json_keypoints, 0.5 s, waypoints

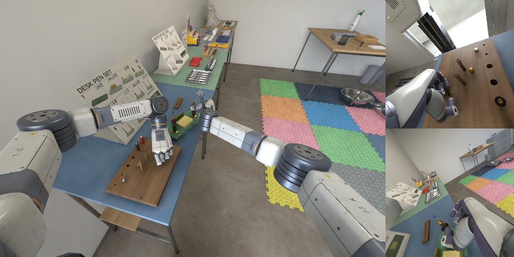R 778 129 887, 57 70 -44, 78 -63 0, 15, tips 18 25 107, 17 68 108, 6 43 74, -10 41 66, -22 39 60. L 483 235 801, -3 6 -100, 90 43 0, 13, tips 17 -27 107, 17 -67 108, 6 -44 74, -10 -40 66, -21 -39 60. Head 12 44. Camera 131 17 1347, 71 15 -69, 20 -98 0
{"right": {"points": [710.4, 45.0, 939.7, 764.4, 139.8, 886.7, 791.9, 117.5, 886.8], "thumb": [17.6, 25.3, 106.5], "index": [17.4, 68.1, 108.2], "middle": [6.3, 43.2, 73.9], "ring": [-10.3, 40.7, 66.2], "little": [-21.6, 38.7, 59.8]}, "left": {"points": [487.5, 227.0, 920.7, 498.4, 241.6, 800.9, 468.6, 227.4, 801.0], "thumb": [17.2, -27.2, 106.7], "index": [17.3, -66.9, 108.1], "middle": [6.1, -43.6, 73.8], "ring": [-9.6, -40.1, 65.8], "little": [-20.9, -38.7, 59.6]}, "head": [0.206, 0.763]}

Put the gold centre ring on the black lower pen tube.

{"right": {"points": [710.3, 45.0, 939.8, 764.3, 139.8, 886.8, 792.0, 117.5, 886.9], "thumb": [17.6, 25.1, 106.5], "middle": [6.3, 43.3, 73.6], "ring": [-10.3, 40.8, 66.2], "little": [-21.4, 38.7, 59.8]}, "left": {"points": [487.4, 227.4, 920.9, 494.5, 240.2, 801.2, 472.5, 229.7, 801.3], "thumb": [17.2, -32.2, 106.7], "index": [18.5, -57.8, 108.3], "middle": [6.6, -43.3, 73.7], "ring": [-9.6, -40.1, 65.7], "little": [-20.7, -38.7, 59.7]}}
